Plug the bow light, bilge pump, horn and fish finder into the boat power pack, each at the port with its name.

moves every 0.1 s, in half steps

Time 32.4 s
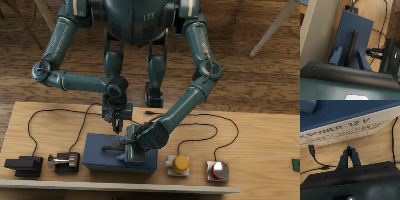C566 R483726319497590456400500507012e415697364 L487704294451587500499500600047e561669351

R498504478502502499500
R498504478
R499502482
R498500484
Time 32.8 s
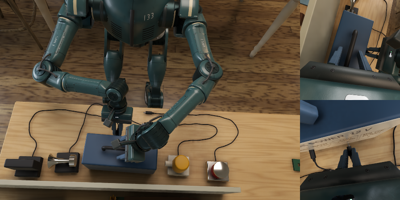C566 R483726315496590457400500508012e416696363 L487704294451587500499500600047e561669351

R498502484
R497502482
R497502480
R498504476
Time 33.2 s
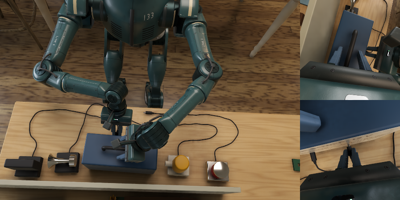C566 R482726313496591458400500508012e417695363 L487704294451587499499500600047e561669351

R498504478
R498506478496500499500
R499506480
hold
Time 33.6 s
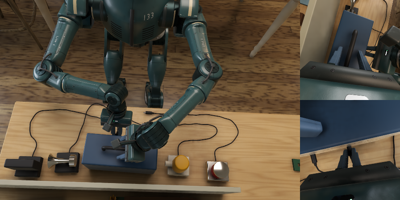C566 R482726311496591458400499508012e417695363 L487704294451587499499500600046e561669351

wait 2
R499506490498500499500
R501506496500500500500
R500506500
hold
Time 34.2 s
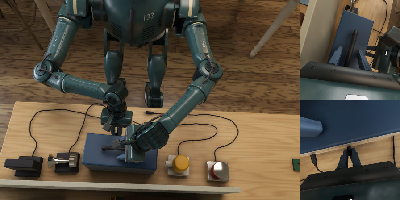C566 R482726311496590458400499508012e417695363 L487704294451587500499500600047e561669351

hold
R502506499502500499514
hold
R500504500
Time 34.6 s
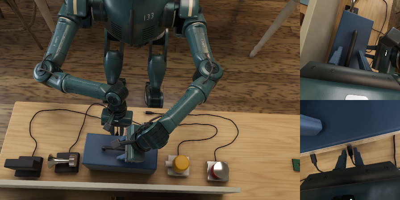C566 R482726312496590457400499508026e417696363 L487704294451587500499500600047e561669351

hold
R498498501
R501476510500492500500
R501452520500482500503
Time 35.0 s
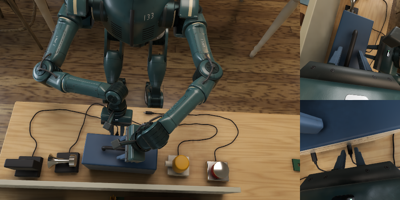C566 R483724313497590457400499506026e417695363 L487704294451587500499500600047e561669351

R494440524499472498500
R485440523499466498500
R477446516499464498500
R470456510502462499500 L496528501
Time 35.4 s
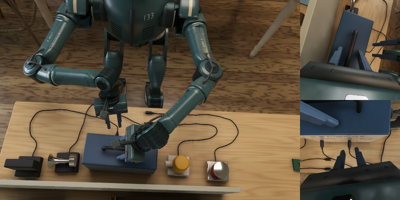C566 R480711318508590457402500482029e409689365 L487704294451587500499500600047e561669351

R464464505502462499500 L506508500
R464468504499464498500 L520484499
R466468505498464499500 L540446495
R466466505500462500500 L549418499
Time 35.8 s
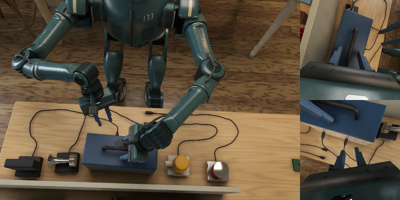C566 R472703320521590461411501454029e399687370 L492699293452588500500500600048e563666352

R467470501500462500500 L554434523
R471476493499462498500 L556466547499502498500
R476478488499462498500 L555498568499504498500
R479482483498464499500 L548524580502504499500
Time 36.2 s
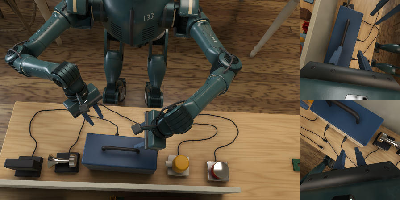C566 R465697319532589469428501431029e394686373 L504690303453588500501501600048e578663356

R483488476498464501500 L546536587502504499500
R487492468500462500500 L546540587501504498497e588518543
R494496460499462498500 L545550581501504498500e578520543
R498502453498464499500 L543562569502504499492
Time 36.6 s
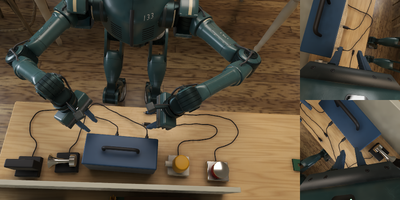C566 R463694312540589478451501413029e397684371 L514698321454589501503501600045e598668364

R503508448498464501500 L540578549502504499500
R504508445498462501500 L534588532502504499494
R504508447498466499500 L525584516
R504508453498472499500 L518570506501502498500
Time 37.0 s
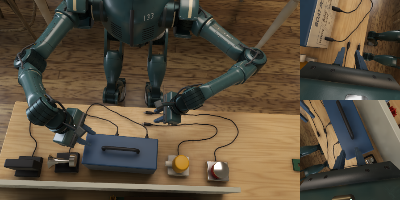C566 R463696300546588490476501403029e407681365 L521716329454589502505500600031e607676371

R502504470498482501500 L510544499
R500502485498492501500 L504520499500502500500
R498502494500496500500
L500502500
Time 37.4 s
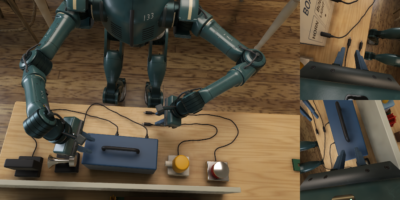C566 R464696296547588494486500401029e412679363 L522722329454589503507500600031e608679372

hold
R500500500
hold
hold
R500510500 L494516500
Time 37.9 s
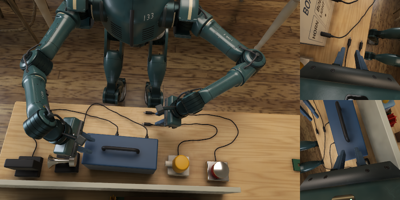C566 R464696296547588494486500401029e413679363 L523722329454589503507500600031e608679372

R500520500 L485532498
R500526500 L476548496
R500522500 L472556497e484514486
R500520500 L473552499
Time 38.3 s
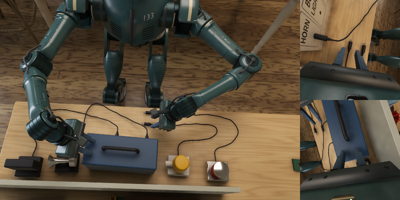C566 R464701296547588494486501401029e411681363 L518732328455589503507500600031e605682369

R500516500 L479544499
R500512500 L487530499
R500508500 L492514500
L496506499
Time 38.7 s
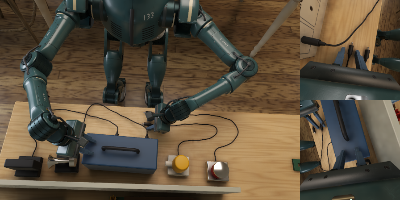C566 R464703296547588493486500401029e411682364 L515739328455589503507500600031e602684367

hold
L500502500500502500469
hold
hold
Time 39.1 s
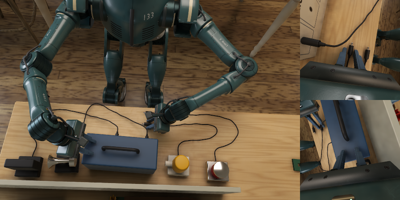C566 R464703296547588493486500401029e411683364 L514739328455589503508500600018e602684367

hold
hold
hold
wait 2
R502516499 L510480499500498500500
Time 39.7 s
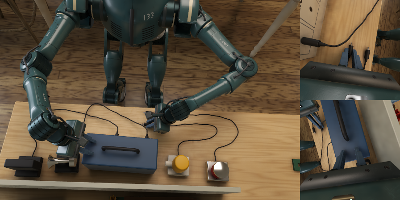C566 R464703296547588493486500401029e411683364 L514739328455589503508500600012e602684367

R504520501 L520454497500494500500
R504526501 L512428493500486500500
R504528501 L498416492502478499500
R506530500 L470436496502472499500
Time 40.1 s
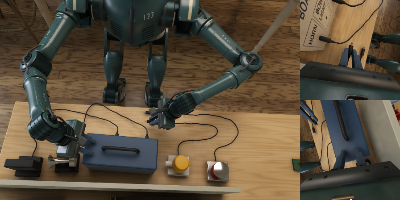C566 R464703296547588493486499401029e411683364 L517727328454589500500500600012e605679369

L443466497500468500500
L429490496500466500500e456478468
L424500495501464502500e452478467
L423504498501464502500
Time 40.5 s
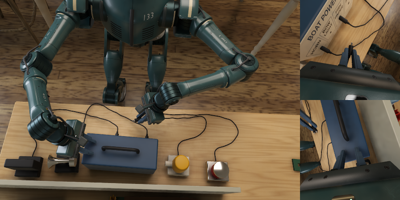C566 R464703296547588493486499401029e411683364 L502720327456589487472500596012e596674362

L423504498500464500500
L429504498502464499500
L435504497502464499500
L445506494500464500500
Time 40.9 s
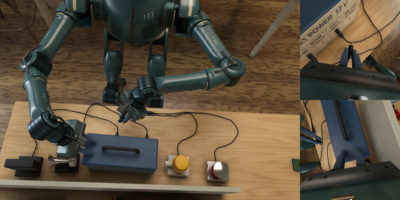C566 R464703296547588493486499401029e411683364 L486720327462589476447500585012e581670355

L453506496500464500500
L464506495500464500500
L469506494501466502500
L473508493501466502500
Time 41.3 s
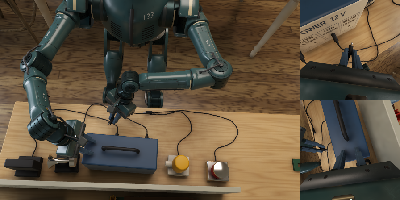C566 R464703296547588493486499401029e411683364 L477721326469589466426500567013e569668352

L475508492500464500500e449486495
L476508494500464500500
L478506494500464500500
L481508493502464499500
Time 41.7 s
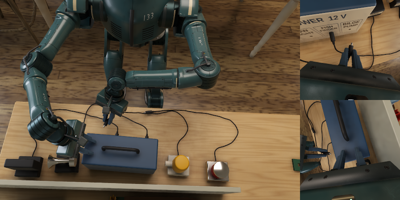C566 R464703296547588493486499401029e411683364 L472723325479589458410500544013e558667351

L483510490502466499500
L486512487500466500500
L490514486500466500500
L495516481500470500500
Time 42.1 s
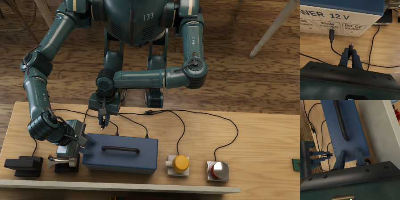C566 R464703296547588493486499401029e411683364 L469725323491589455402500519013e548667351

L496514478500476500500
L499508482500486500500
L499504488
L500502492
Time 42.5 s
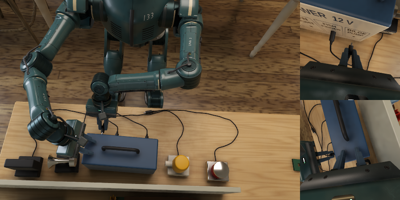C566 R464703296547588493486499401029e411683364 L468727320497589454400500507013e544668351

L499502496502500499500
hold
hold
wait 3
L501502496
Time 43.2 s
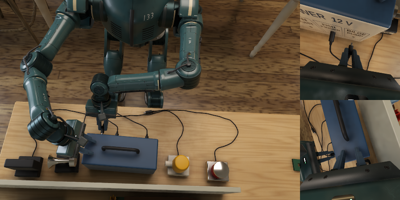C566 R464703296547588493486499401029e411683364 L468727319497589454400500507013e544668351

hold
hold
hold
L499502490
L497500482
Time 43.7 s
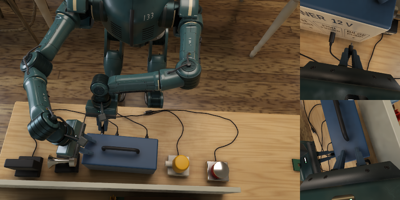C566 R464703296547588493486499401029e411683364 L468727319497589454400500507013e544669351

L497500482
L498500484
L500502484
L499502482
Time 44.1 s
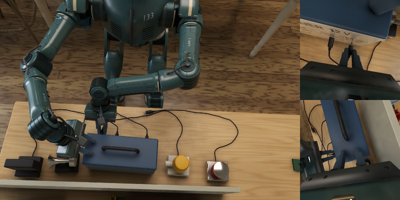C566 R464703296547588493486499401029e411683364 L468726315497589455400500507012e543669351

L499502482
R507530502502500501500 L501502479
L500502477
R506530500 L500502477
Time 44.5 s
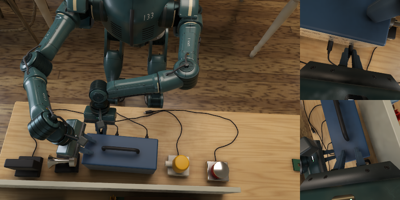C566 R464703296547588492485499401028e411683364 L467726313497590456400500508012e542669351

L501502481
L501502479
hold
hold
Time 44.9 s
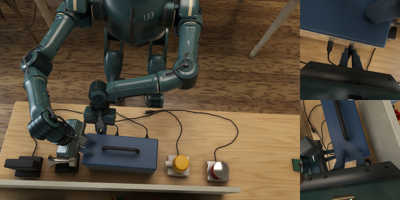C566 R464703296547588492485499401028e411683364 L467726313497590457400501508012e542670351

hold
L501502487498500501500
L501502496500500500500
L501504498
hold
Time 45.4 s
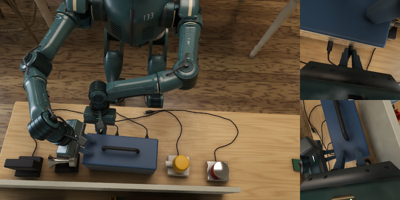C566 R464703296547588492485499401028e411683364 L467726313497590456400501508012e542670351

hold
L501504498500500500515
hold
hold
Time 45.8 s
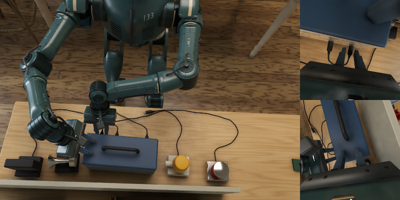C566 R464703296547588492485499401028e411683364 L467727313497590456400501508027e542670351

hold
L499492504502504499500
L500476516502512499500
L505464526500522500500
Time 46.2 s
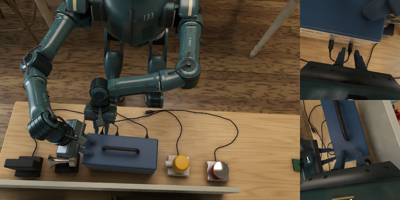C566 R464703296547588492485499401028e411683364 L468723316495590457401501514027e544668351

L510460530500530500500
L520466528500534500503
L529480523500536500500
L538492519502536499500
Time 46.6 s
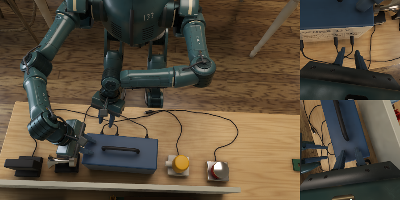C566 R464703296547588492485499401028e411683364 L473716322484590459408501540030e555665351

L542500518502534499500
L545504515502534501500
L545504515501534502500
L545504515500534500500e570504514
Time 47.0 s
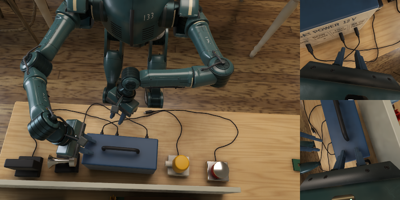C566 R464703296547588492485499401028e411683364 L483716326473590465422501562030e570666353

L545504515502536499500
L545504515502534499500
L546504517500534500500
L546504517500536500500
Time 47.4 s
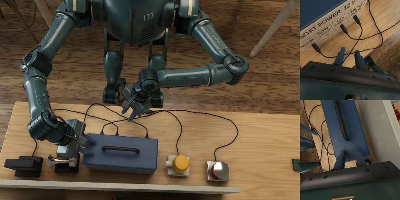C566 R464703296547588492485499401028e411683364 L493717330465590474441501581030e584668357

L547504514502534499500
R506516500502500501517 L547504514502534499500
R506490500 L548504516500536500500
R527476499502498501514 L548506518500536500500
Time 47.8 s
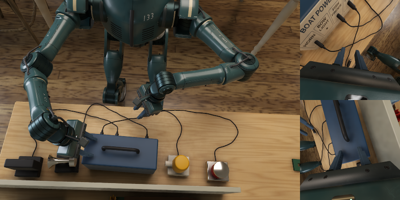C566 R465701296546588494485500401047e411682363 L504718334460590485465500594030e596672363

R559474495 L551508520500534500500
R581488493 L555516520500534500500
R587496491 L558520522500536500500
R579506493 L555522520500534500500e541514537
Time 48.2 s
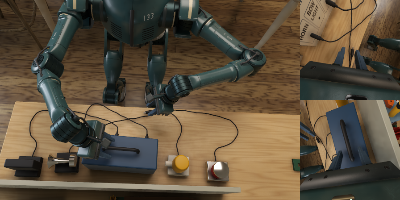C566 R482699294546588494486500401047e423678360 L516721338457590496491500600030e607676371

R565520495 L550522518500530500500e534508534
R540530495 L539518514500522500500
R518534497 L520510507502512499500
R506526498 L507504502
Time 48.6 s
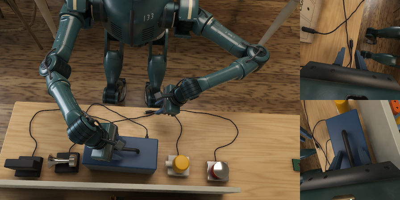C566 R489703293547588493486499401047e429680359 L523724341456590502505500600030e612678376

L502504499
L504504499500500500500
L501504498
hold
hold
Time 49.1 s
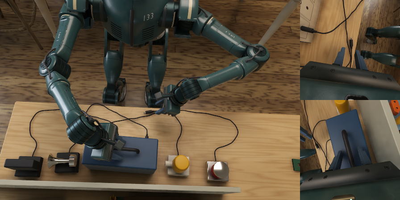C566 R489703293547588493486499401047e429680359 L523724341457590502505500600030e612678377

hold
R504526499 L496508501500494500497
R504528501 L490516503500486500493
L487526506500478500500
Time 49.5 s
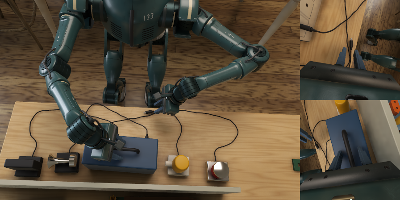C566 R489703293547588493486499401047e429680359 L522726342457590500500500600023e612679377

R506530500 L485532506500474500497
R506530500502500501500 L483538505502476499500
L480542503502480499500
L482538501500488500500
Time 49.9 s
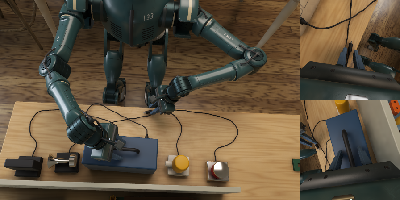C566 R489703293547588493486499401047e429680359 L517735343458590492481500598020e611681375

L487530499500496500500
L491518506
L493508514
L495506512
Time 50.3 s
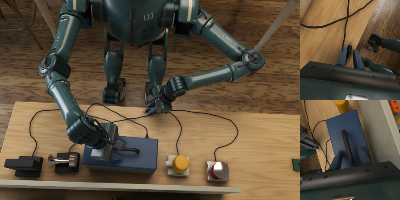C566 R489703293547588493486499401047e429680359 L515738345458590491480500598020e610683374

L496510501
hold
hold
L499508498502500499480
hold
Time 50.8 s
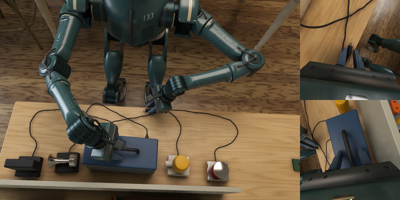C566 R489703293547588493486499401047e429680359 L515738345458590490480501598018e610683374

hold
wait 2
L499508502
hold
hold
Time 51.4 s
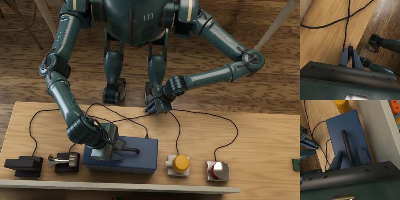C566 R489703293547588493486499401047e429680359 L515738345458590490480501598013e610683374

L496482493502494501500
L491456484502484501500
L485436469502474499500
L481432462502468499500e473460476
